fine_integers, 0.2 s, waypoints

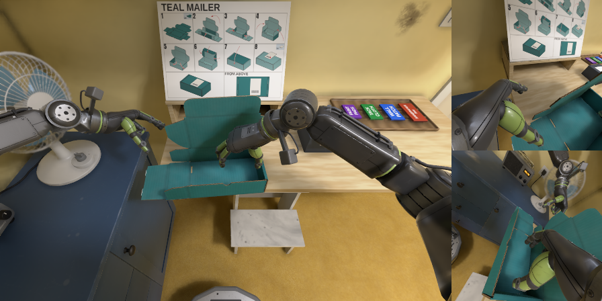R 445 -38 963, 8 0 -100, 13 99 1, 80, tips 15 -1 124, 24 94 125, 6 94 126, -10 41 66, -22 39 60. L 536 218 974, -14 -69 -71, -99 9 11, 96, tips 15 12 123, 24 -104 125, 6 -106 125, -10 -40 67, -21 -39 60. Base. Head 0 49. Camera 102 2 1408, 66 0 -75, 0 -100 0
44497,-3777,96320,1948,30506,67,8008,1470,-75,12427,2398,9445,12518,592,9421,12555,-967,4061,6595,-2165,3918,5978,53640,21776,97443,16855,-17618,5698,9600,1489,1239,12286,2368,-10386,12495,607,-10630,12547,-1010,-3967,6653,-2130,-3896,5978,0,0,0,18,8496

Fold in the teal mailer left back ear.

44685,-3684,95563,1881,30513,64,7962,1480,-33,12426,2394,9463,12515,588,9438,12555,-967,4060,6601,-2149,3920,5987,54403,21872,96809,16893,-17582,5718,7572,1489,-455,12484,2366,-9200,12556,607,-9431,12546,-1016,-3982,6642,-2102,-3892,5962,0,-1,-2,24,8495
